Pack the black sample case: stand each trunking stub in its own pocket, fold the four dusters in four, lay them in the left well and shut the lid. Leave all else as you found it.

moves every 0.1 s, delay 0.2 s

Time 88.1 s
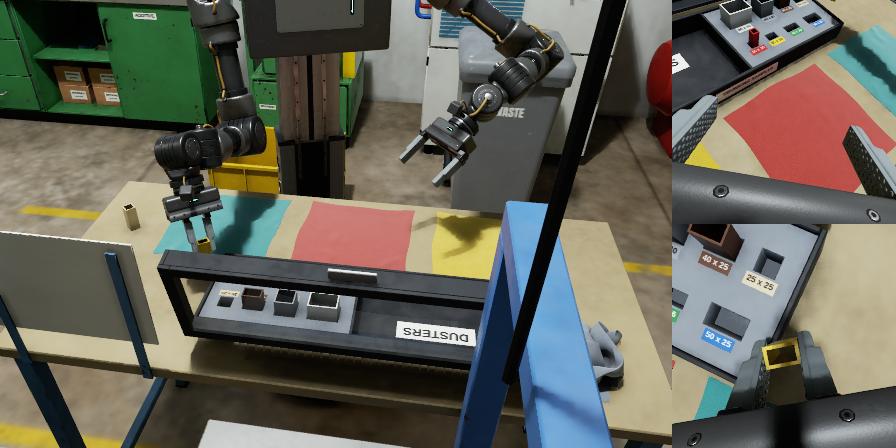C536 R437692479515591461408499462025e437672571 L545669521430557457448500585110e628632602

R548497495500517499500
R547498495501517499500
R547497495500517499500
R547497496500517500500
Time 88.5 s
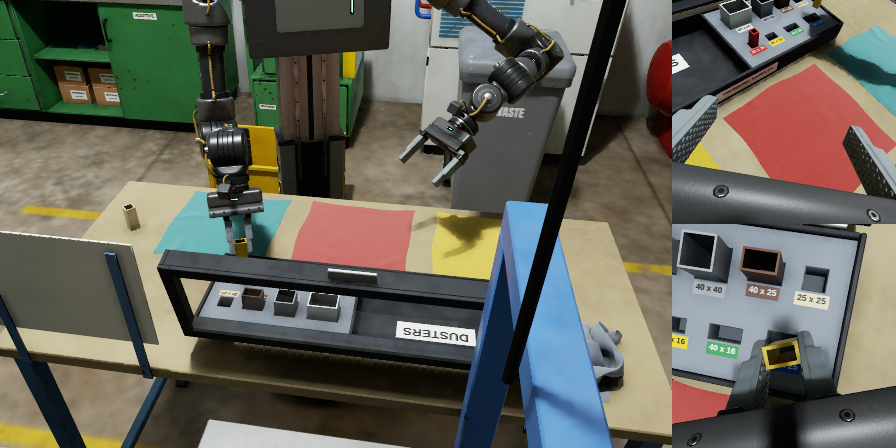C536 R454692477506591459401499483025e421671565 L545669521430557457448500585110e628632602

R546497496500516500500
R544498495500515500500
R539500494501512499500
R533503493501508499500
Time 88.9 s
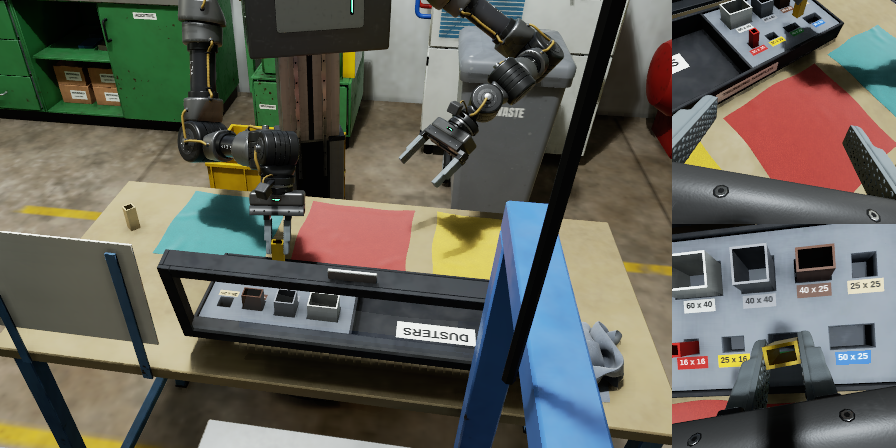C536 R473691476496591458400499507025e421664548 L545669521430557457448500585110e628632602

R525508494500504500500
R518511494
R511512496
R506512498500500499500
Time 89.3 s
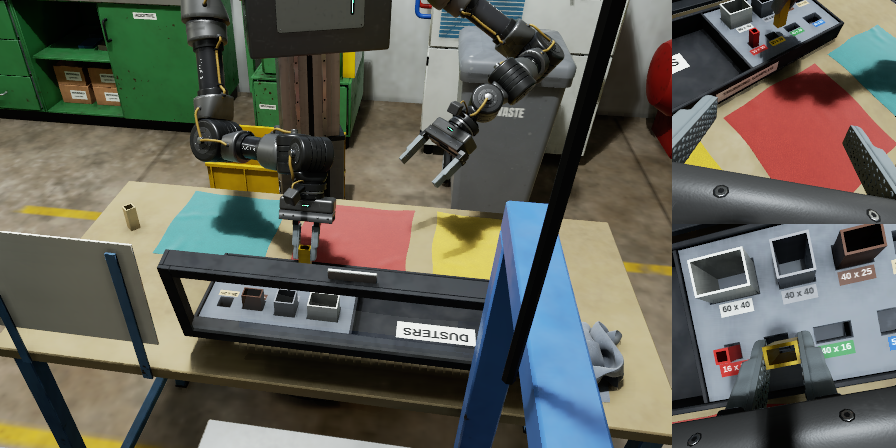C536 R484694473492591459401498515025e431660543 L545669521430557457448500585110e628632602

R502510499
R500506499
R500503500
hold
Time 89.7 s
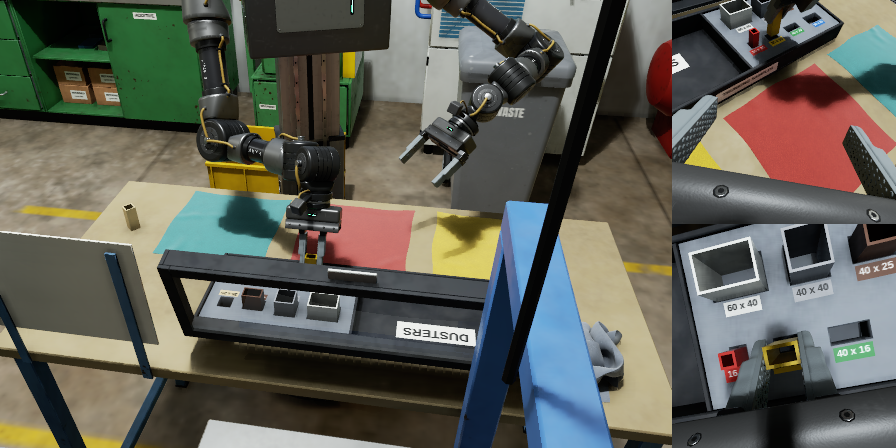C536 R486698473493591459401499515025e433661545 L545669521430557457448500585110e628632602

hold
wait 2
R499502500
R499503500
R500505500
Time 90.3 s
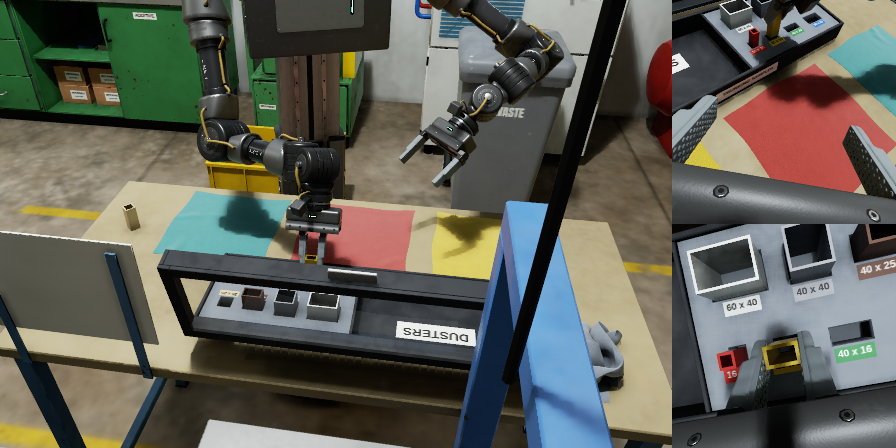C536 R486699473493591459401499515025e433661545 L545669521430557457448500585110e628632602

R500505500
R500505500
R500505500
R500505500
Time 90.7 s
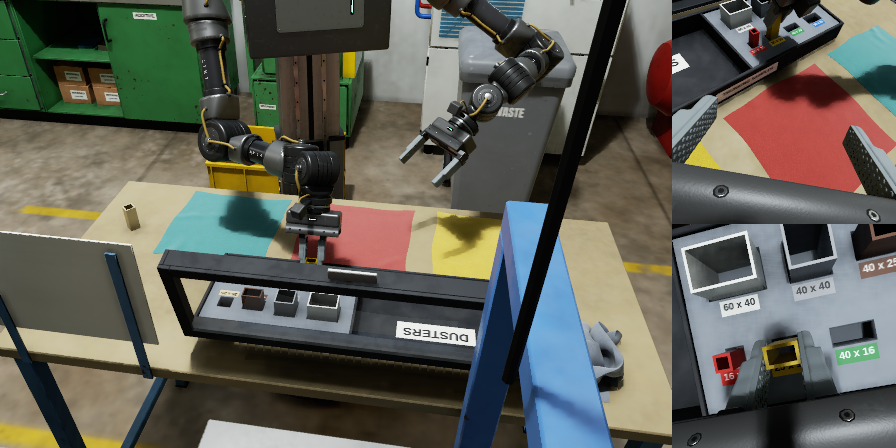C536 R486701472493591459401499515025e434662546 L545669521430557457448500585110e628632602

R500506501
R500505501
R499505500
R499505500
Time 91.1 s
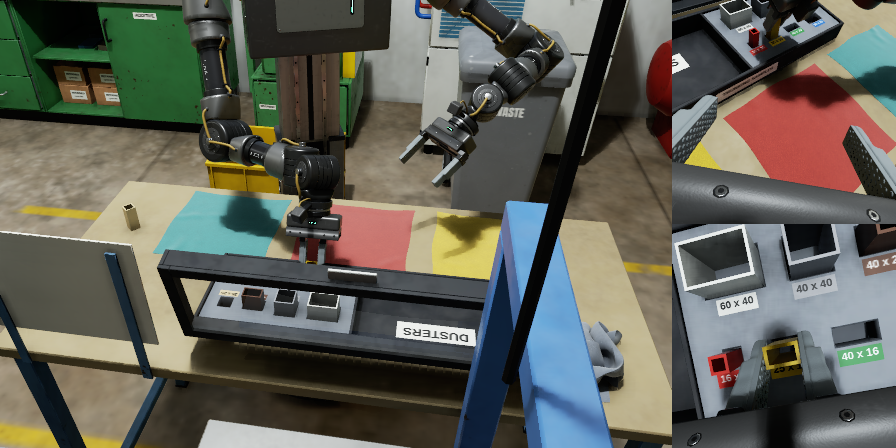C536 R486703473493591459401499515025e434662547 L545669521430557457448500585110e628632602

R500506500
R500506500
R500505500
R500505500
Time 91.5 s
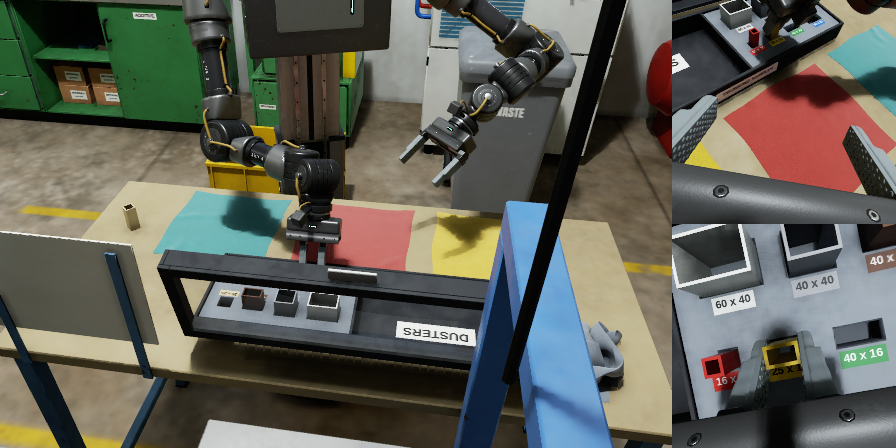C536 R486706472493591459401499515025e434663547 L545669521430557457448500585110e628632602

R500505500
R500504500
R500503501
hold
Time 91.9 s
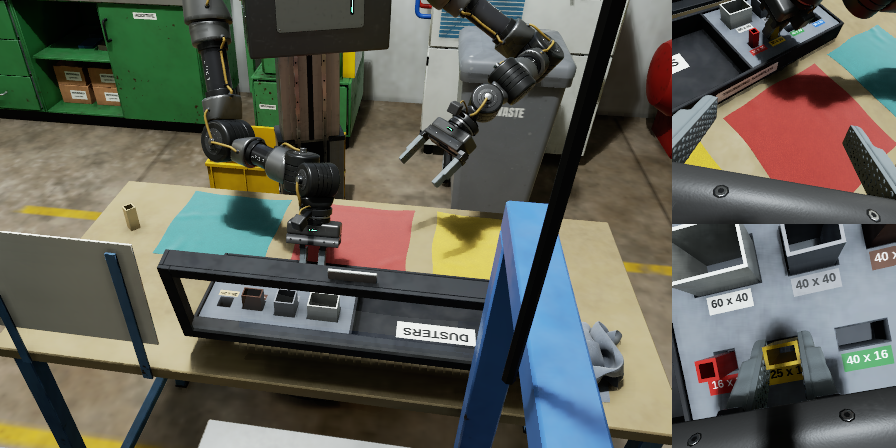C536 R486707472493591459401499515025e435663548 L545669521430557457448500585110e628632602

hold
R500500500
hold
hold
hold
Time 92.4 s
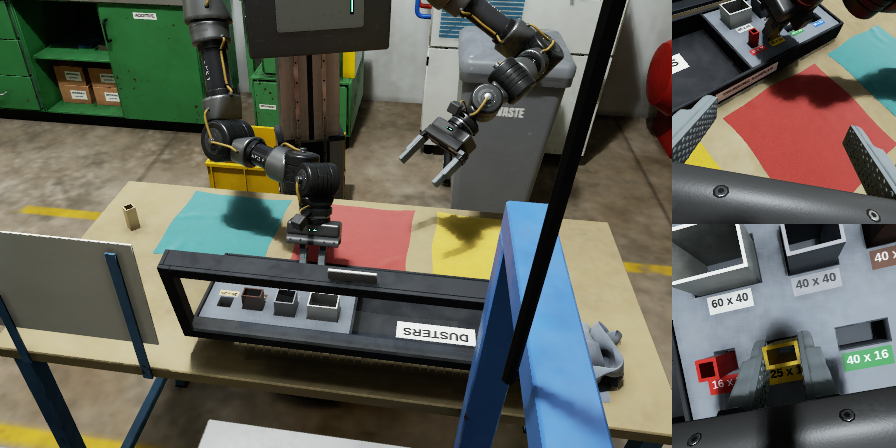C536 R486707472493591459401499515025e435663548 L545669521430557457448500585110e628632602

hold
hold
R500500500500500500511
hold
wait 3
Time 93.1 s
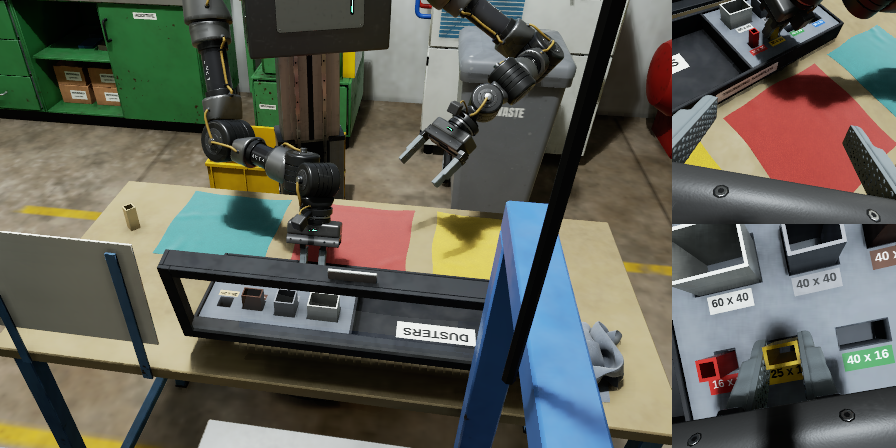C536 R486707472493591459401499515034e435663548 L545669521430557457448500585110e628632602

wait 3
R499497501
R499492501
R500485500
R500480500
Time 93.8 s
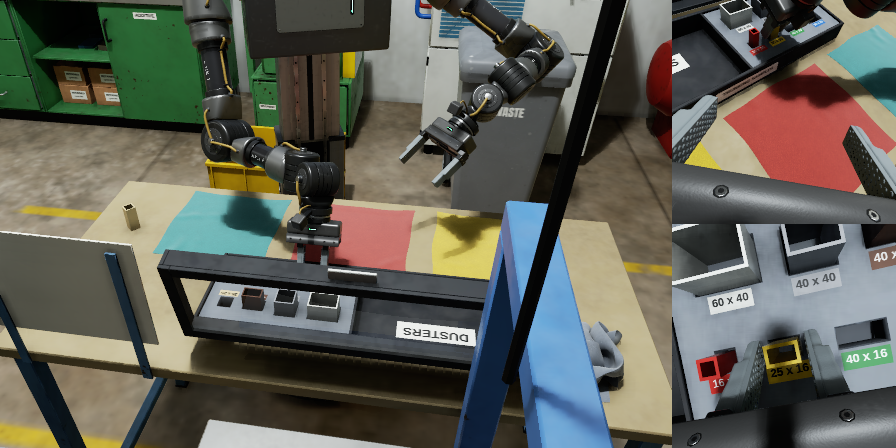C536 R486706473493591459401499515036e434663548 L545669521430557457448500585110e628632602

R497478501
R494479503500501500500
R486484508500503500500
R475489513500505500503
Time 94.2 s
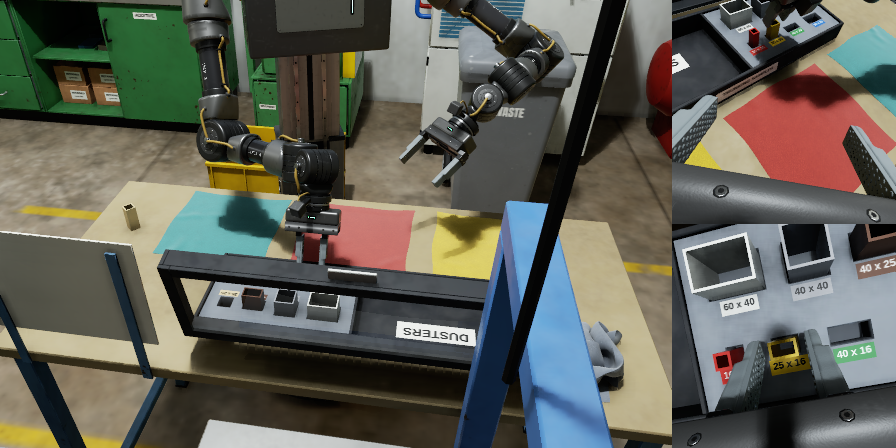C536 R484697474493591459401499516036e432661545 L545669521430557457448500585110e628632602

R465495519500506500500
R459500523501507500500
R457502524501507500500
R457502524500507500500
